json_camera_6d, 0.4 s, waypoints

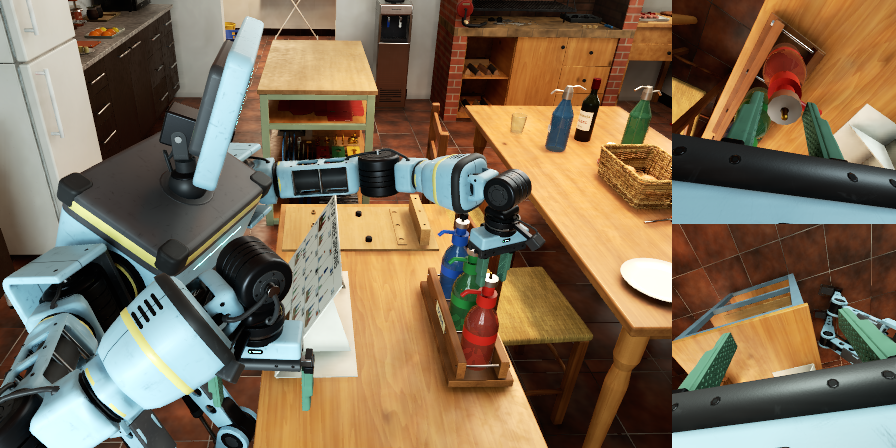R -101 238 743, -2 87 50, -100 -3 2, 110. L 331 114 1158, -1 87 50, -93 18 -33, 43. Base. Camera 941, 2 -86 -50
{"right": {"position": [-0.101, 0.238, 0.743], "rotation": [-0.031, 0.496, -0.868, -0.999, -0.033, 0.016], "gripper": 0.110}, "left": {"position": [0.331, 0.114, 1.158], "rotation": [0.372, 0.468, -0.802, -0.928, 0.179, -0.326], "gripper": 0.043}, "base": [0.000, 0.000, 0.000]}

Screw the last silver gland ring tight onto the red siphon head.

{"right": {"position": [-0.101, 0.238, 0.744], "rotation": [-0.031, 0.498, -0.866, -0.999, -0.037, 0.015], "gripper": 0.110}, "left": {"position": [0.331, 0.115, 1.159], "rotation": [0.931, 0.193, -0.310, -0.365, 0.462, -0.808], "gripper": 0.043}, "base": [0.000, 0.000, 0.000]}
